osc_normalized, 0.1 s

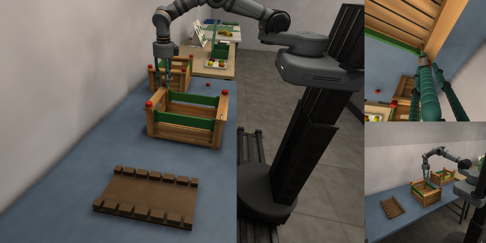R 682 90 963, -1 0 -100, 40 92 -1, 40. Base. Camera 396 977 1361, 17 -81 -56, -97 -23 3

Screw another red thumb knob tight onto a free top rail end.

[0.000, 0.000, 0.000, 0.000, 0.000, 0.000, 0.38, 0.000, 0.000, 0.000]
